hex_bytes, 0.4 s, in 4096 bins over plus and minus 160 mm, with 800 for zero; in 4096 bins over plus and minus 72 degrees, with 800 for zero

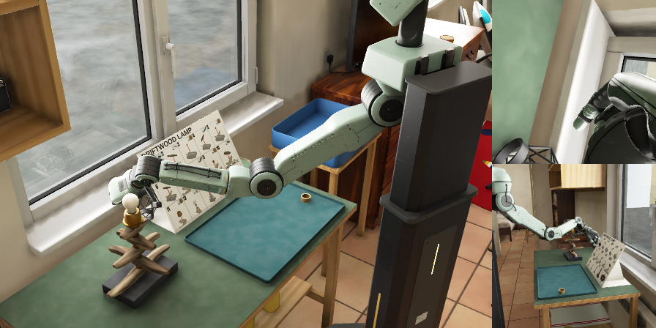R -379 1052 1491, 9 68 73, -96 24 -10, 48, tips 19 10 149, 20 102 150, 8 53 90, -14 49 79. Base. Camera 1196, 0 53 85, 100 0 0

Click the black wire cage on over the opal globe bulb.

A6189AAE17C58447BC95A800800800800800800800800800800800800800800800
